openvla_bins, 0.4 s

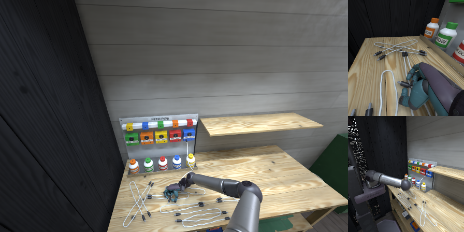R -31 604 831, -23 97 0, -89 -21 39, 14, tips 17 27 106, 17 67 108, 6 44 75, -9 40 66, -21 39 59. Base. Camera 930, 0 -88 -47

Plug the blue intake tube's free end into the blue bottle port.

128 130 129 128 128 128 35 128 128 128 128 128 128 128 128 128 128 128 128 128 128 128 128 128 128
